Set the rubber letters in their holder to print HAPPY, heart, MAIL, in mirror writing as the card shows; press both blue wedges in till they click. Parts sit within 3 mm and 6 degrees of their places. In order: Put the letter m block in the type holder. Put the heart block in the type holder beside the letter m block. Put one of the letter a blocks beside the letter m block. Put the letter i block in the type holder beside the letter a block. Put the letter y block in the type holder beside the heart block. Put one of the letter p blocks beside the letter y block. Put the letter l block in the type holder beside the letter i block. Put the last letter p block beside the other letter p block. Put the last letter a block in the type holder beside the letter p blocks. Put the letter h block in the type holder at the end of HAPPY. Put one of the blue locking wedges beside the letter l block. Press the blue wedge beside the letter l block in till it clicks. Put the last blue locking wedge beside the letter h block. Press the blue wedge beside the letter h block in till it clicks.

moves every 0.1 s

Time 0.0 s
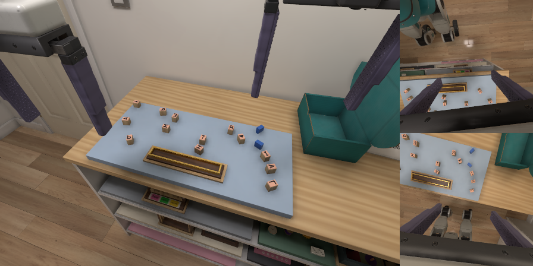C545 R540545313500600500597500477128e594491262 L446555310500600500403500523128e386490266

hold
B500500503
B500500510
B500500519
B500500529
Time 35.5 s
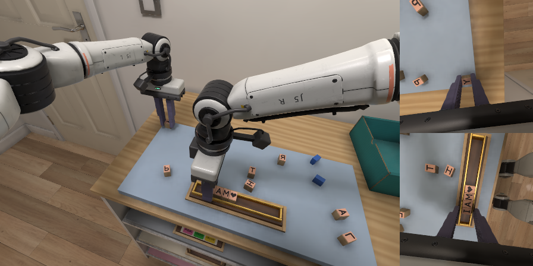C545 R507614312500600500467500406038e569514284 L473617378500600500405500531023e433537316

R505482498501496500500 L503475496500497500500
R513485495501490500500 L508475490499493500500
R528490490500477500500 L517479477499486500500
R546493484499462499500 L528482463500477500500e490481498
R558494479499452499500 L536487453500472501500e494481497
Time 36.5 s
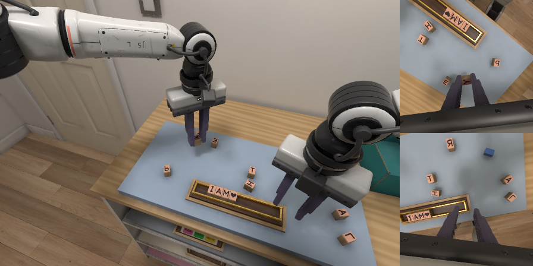C545 R553606295499600501583501444038e614513259 L501602341500600501411500454023e432521314

R561504477499449499500e542514447 L537502450499470500500
R560505478500450499500e536521445 L537503452499470500500
R552508481500457499500e528526451 L537503452499470500500
R537514486499470498500 L537504451500470499500
R521514492499483498500 L532506457500473499500
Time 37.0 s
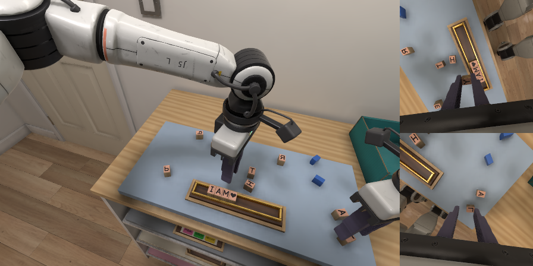C545 R580610285499600501598501522038e632524233 L521604315499600500449500414023e449517314

R509507497499493499500 L522507470499481499500
L512506483499489499500
L505503493
R500500500 L501501499500499500500
hold
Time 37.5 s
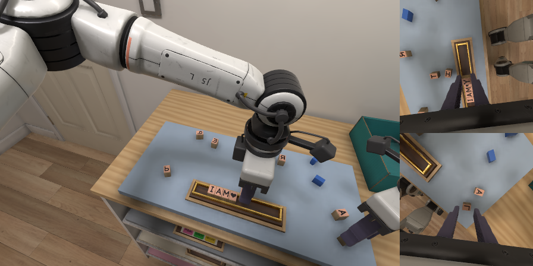C545 R583612284500600500596500528038e632525231 L528607306500600500467500406023e456517312

hold
L500507500
L500514500
L501517500
L500515501
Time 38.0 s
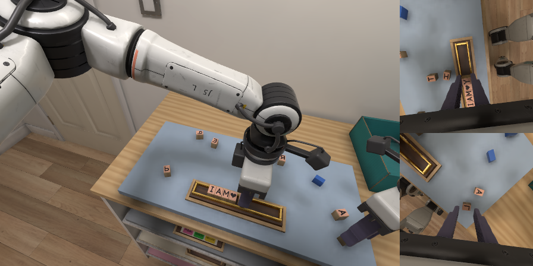C545 R583612284500600500596500528038e632525231 L528612305500600500467500406023e457520313

L498510501
L495506502
hold
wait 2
L500500500500500500515
hold
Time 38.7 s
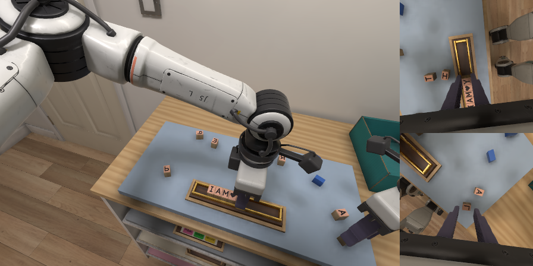C545 R583612284500600500596500528038e632525231 L527615306500600500467500406023e456522313

hold
hold
hold
hold
L500498500
L500491500
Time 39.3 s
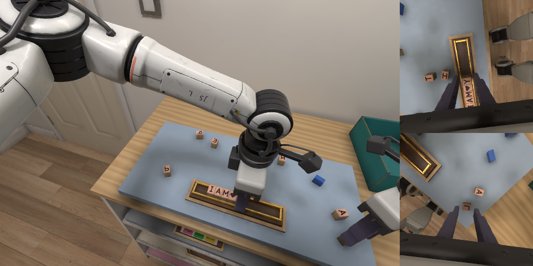C545 R583612284500600500596500528038e632525231 L527614306500600500467500406038e456522313

L499483500
L493484503500498500500
L485488507500495500500
L470492515500491500500
L457495521500488500500e459491500
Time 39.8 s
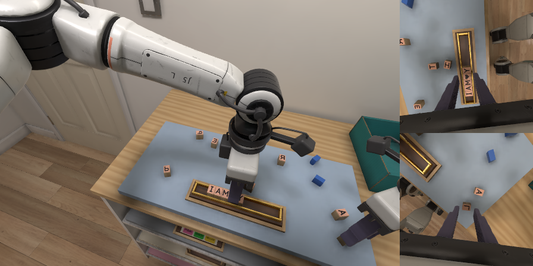C545 R583612284500600500596500528038e632525231 L519607310500600500474500403038e447517314

L451497523500486500500
R500500500 L451498523500485501500
L451500524500485501500
L451502523499486501500
L451503523499486501500
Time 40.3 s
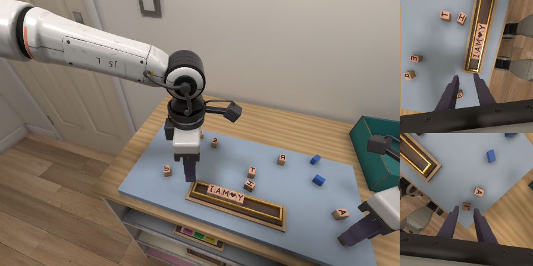C545 R583611284500600500596500528038e632525231 L493606322500600500501500400038e422516311

L454505522500486501500e464502489
L465510517501490501500
L479513511501494500500
L490510505500497500500
hold
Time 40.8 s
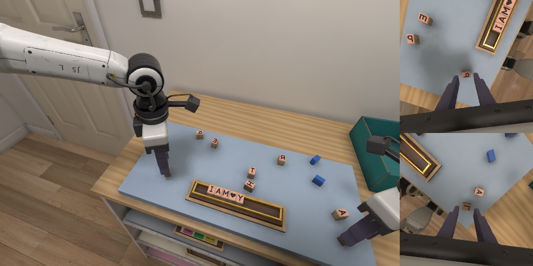C545 R583612284500600500596500528038e632525231 L477611330501600500518500402038e409519307

hold
hold
L501508500
L501515499500499501500
L500516499
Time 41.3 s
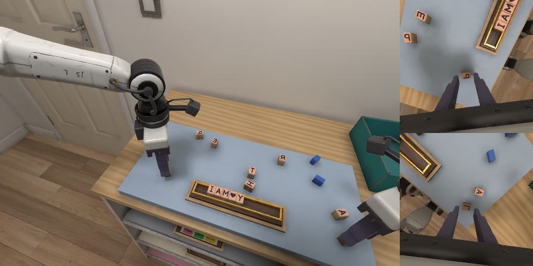C545 R583612284500600500596500528038e632525231 L477615330500600500518500402038e411520308

L500512500
L500507500
hold
hold
hold
L500500500500500499476
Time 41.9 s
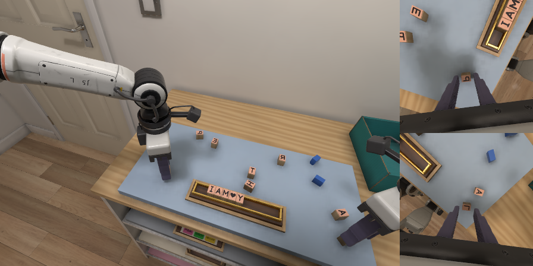C545 R583612284500600500596500528038e632525231 L477618330499600500518500402038e411522309

hold
L500500500500500500500
hold
hold
hold
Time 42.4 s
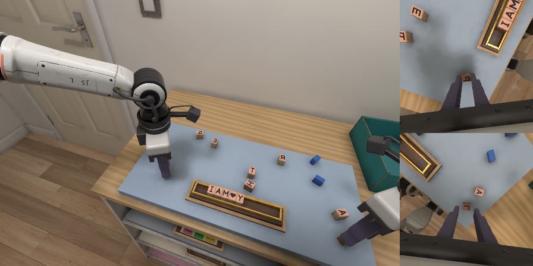C545 R583612284500600500596500528038e632525231 L477618330500600500519500402023e411522309

L500494500
L500483500
L503475498500496500500
L508475496500489500500
L517479492500476501500e513484501
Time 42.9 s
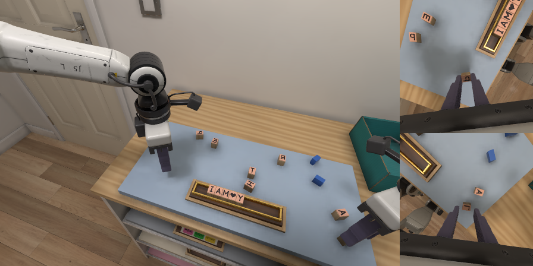C545 R583612284500600500596500528038e632525231 L479609329500600500526500403023e411518308

L529483487500461500500e525482504
L536488483500452500500e532484506
L538494482499449500500e535487506
L538497483500448500500e536488505
L538498483500448500500e537489503
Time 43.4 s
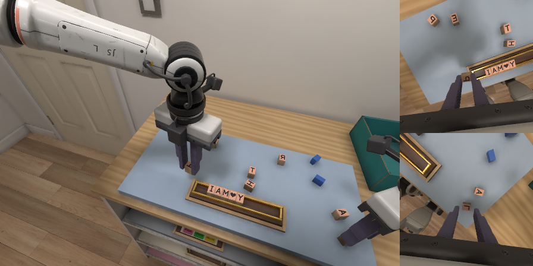C545 R583611284500600500596500528038e632525231 L497603321499600500590501457023e428509310

L538499482500448499500e538488500
L538501482500447499500
L538501482500447500500
L538502482500448500500
L538503483500448500500
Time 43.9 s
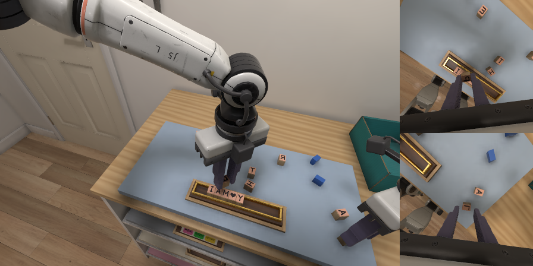C545 R583612284500600500596500528038e632525231 L518604311499600500586501551023e450504309

L538504483500448500500
L532505485500456500500
L522506490501469499500
L511505495500483499500
L504502498
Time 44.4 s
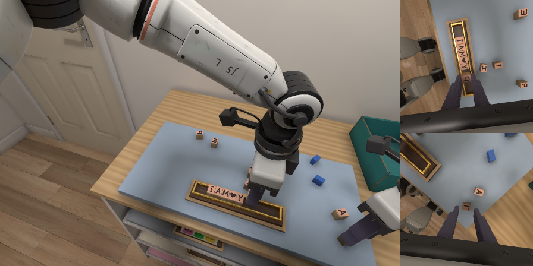C545 R583612284500600500596500528038e632525231 L532606304500600500534500594023e466502304

L501501500500499500500
L500500500
hold
R500504500 L500503500
R500511500501499500500 L500510501
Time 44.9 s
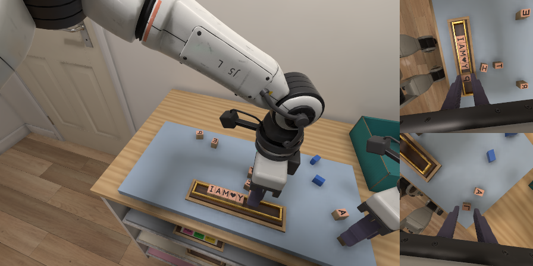C545 R583612284500600500596500528038e632525231 L532607304500600500533500594023e467503304

R501516500 L499516501500499500500
R500515500 L499517500
R500510500 L498513500
L497508501
L496504501
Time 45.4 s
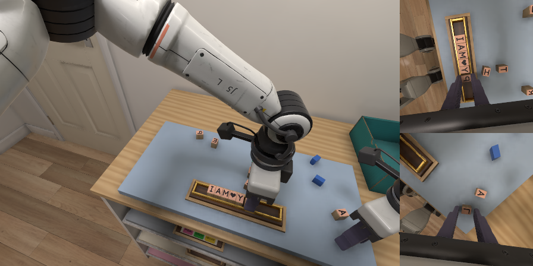C545 R583618284500600500596500529038e632527232 L531614305500600500532500595023e468506305

hold
hold
hold
R500500500500500500476 L500500500500500500515
hold
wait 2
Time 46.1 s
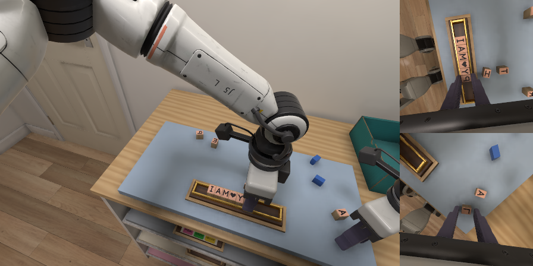C545 R583618284500600501596500529033e632527232 L531614305500600500532500595035e468506305

hold
hold
R500498500 L500498500
R500488500 L500491500
R498478501500501500500 L500484501500501500500
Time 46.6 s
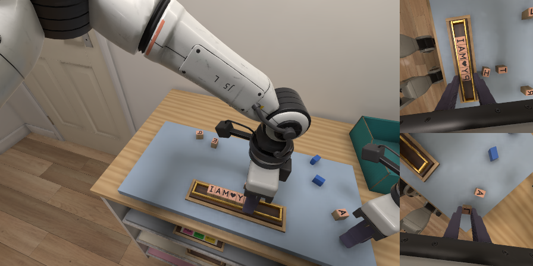C545 R583615284500600501596500528023e632527231 L531612305500600500533500595038e467505305

R492475503500506500500 L496483508500505500500
R483477506499514500500 L491487519500511500500
R466481513499526500500e484481534 L482491537500521500500
R451485519500537500500e474478549 L474494553500529500500
R445490521500542500500e467481553 L470497559500533500500
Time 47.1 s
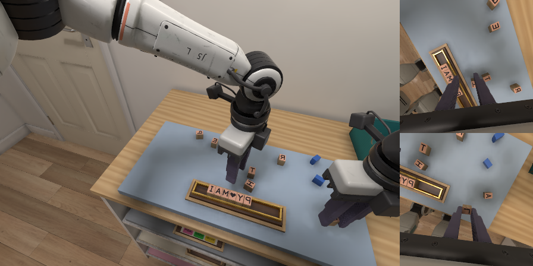C545 R566604290501600500599499483023e626518244 L522606323500600500563500577038e456507309

R444495521500544501500e463486550 L470498559500534500500
R445498520501544501500 L471500559500534500500
R444499520501544501500 L471502560501534500500
R444500521501544501500 L470504560501534500500
R444501521501544501500e450494534 L472506556501533500500
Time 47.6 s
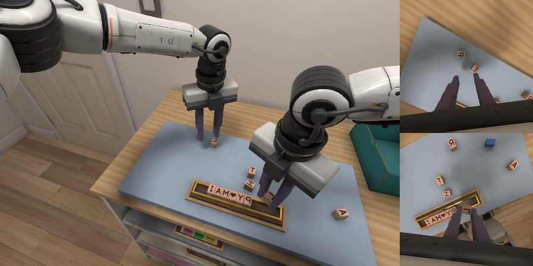C545 R536603301501600499555499416023e602513270 L506606355500600499597500525038e446519314

R444502521501544501500e449495529 L479512542501525500500
R445503521501544501500e448500525 L488515526501516500500
R445505521501544501500e447502520 L496510512501508500500
R447506521501542501500 L500503504
R460506516502531501500
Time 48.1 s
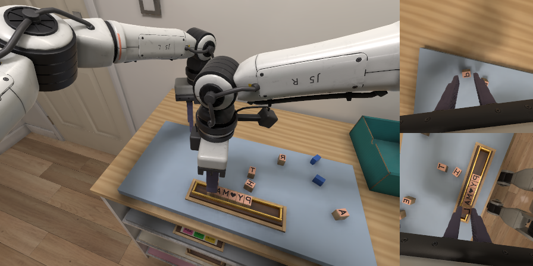C545 R506605312501600499479499402023e573512283 L501611365500600499600500504038e448527315

R476507510502519501500
R490505506501510501500
hold
hold
hold
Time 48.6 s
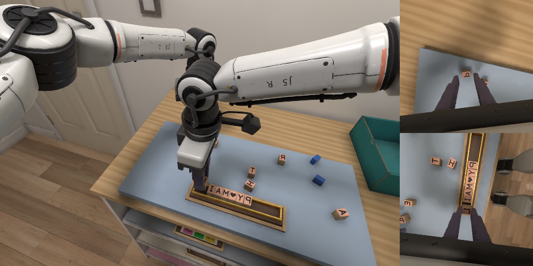C545 R502607314500600500467500406023e566514284 L501611365500600500600500504038e448526315

R500507501 L500508500
R499514501 L500515500
R499517501 L500516500
R501514501 L500512501
R503510499 L500507500
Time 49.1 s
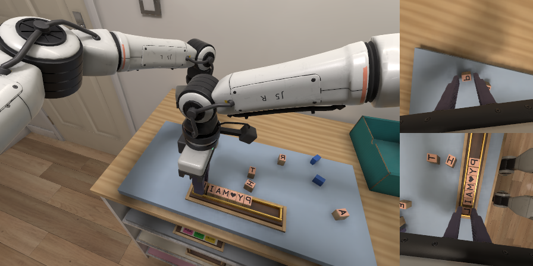C545 R502614314500600500467500406023e565518285 L501618365500600500600500504038e448530316

R504506499
R503502499
hold
hold
hold
R500500500500500500515 L500500500501500500476
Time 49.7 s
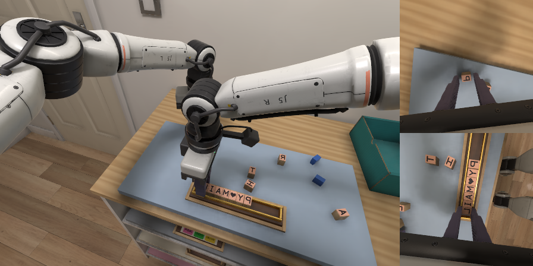C545 R503614314500600500467500406023e566518285 L501618365500600500600500504038e448530316

hold
hold
hold
hold
hold
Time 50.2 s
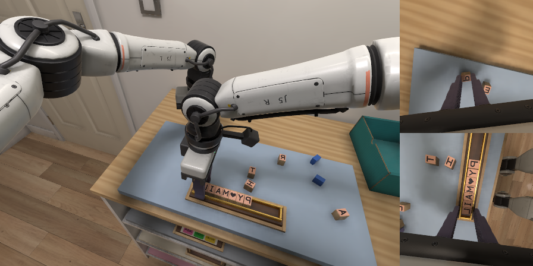C545 R503614314500600500467500406038e566518285 L501618365500600501600500504023e448530316

R500495500 L500494500
R500487500 L500483500
R505483499500502500500 L502475497500499500500
R514485497500505500500 L505475492499496500500
R531489494500512500500 L510479483499491500500
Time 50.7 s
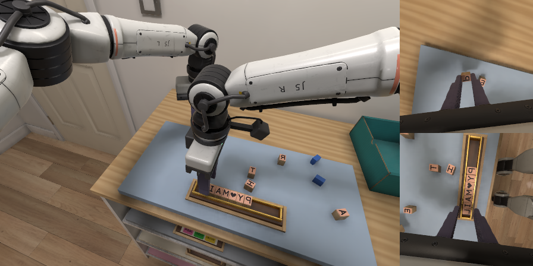C545 R507608313500600500462500408038e570514284 L503608363500600500600500509023e447525315

R551493490500520500500 L516483472500484500500e498478496
R564495488500525500500 L520488464500481500500e501477495
R567496487499526500500e552484473 L522492462499480500500
R567498487499526500500 L521496462499479500500
R567499487499526499500 L521498463499479500500
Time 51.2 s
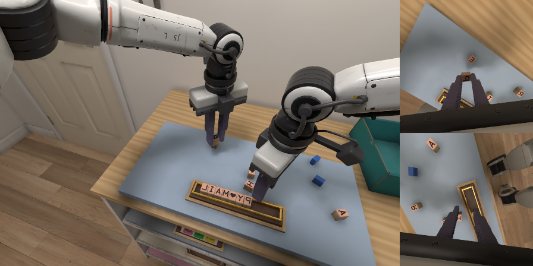C545 R542606306499600500424500435038e597507271 L513603343500600501590500544023e448514313

R567501487500526499500 L521499463499480500500
R567502487500526499500e547510460 L521499463500480500500
R567503487499526499500e549522456 L521500462500479500500
R567505487499526499500e546531453 L521501462499479500500
R558509489499522499500e533529461 L522502463499479500500
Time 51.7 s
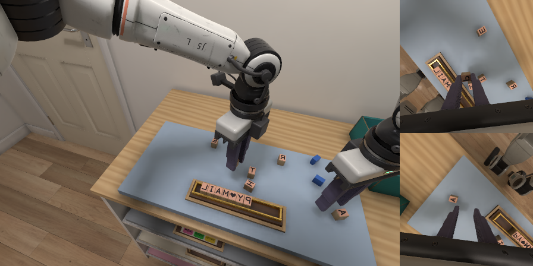C545 R577607299499600500402499478038e623514248 L525603323500600501567500575023e456507309

R540514492499516499500e518518475 L521503463499479500500
R522513496500509499500 L521504463500480500500
R509506499 L521505462500480499500
L518505468500482499500
L512506479499488500500
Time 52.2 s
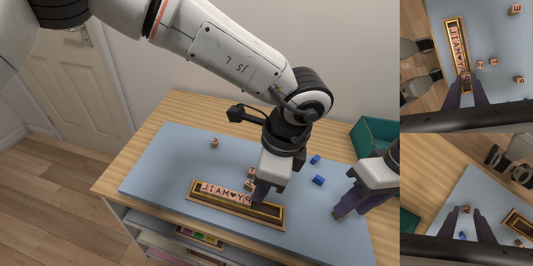C545 R586611297500600500401500489038e628520240 L535605305500600501536499593023e468502303

L506505489499494500500
L502503496
hold
L500500500
hold
R500504500 L501503500
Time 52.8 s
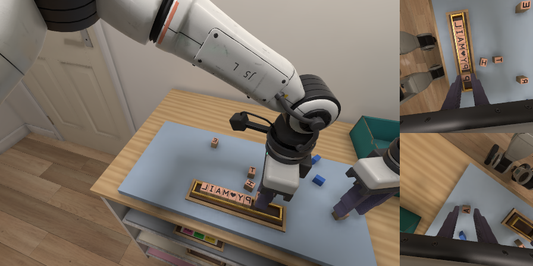C545 R586611297500600500401500489038e628519240 L536607303500600500533500594023e470503302

R500512501500499500500 L501510500500499500500
R500516501 L501515501
R500514500 L500516501
R500509500e500508503 L498513501
R500505500 L497508501
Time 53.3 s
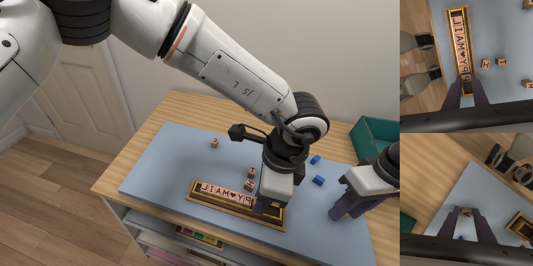C545 R586618298500600500401500488038e628523242 L536614303500600500533500595023e472506303

L497504501
hold
L499500500
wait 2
R500499500500500500476 L500500500500500500515
hold
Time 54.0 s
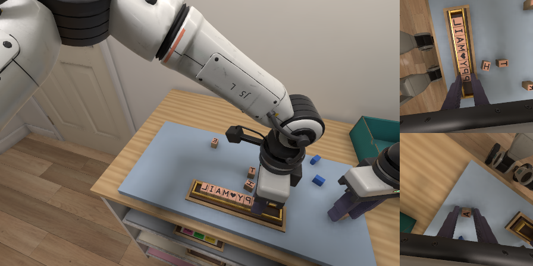C545 R586618298500600500401500488038e628523242 L535614303500600500533500595023e472506303

R500500500
hold
hold
hold
R500494500 L500495500
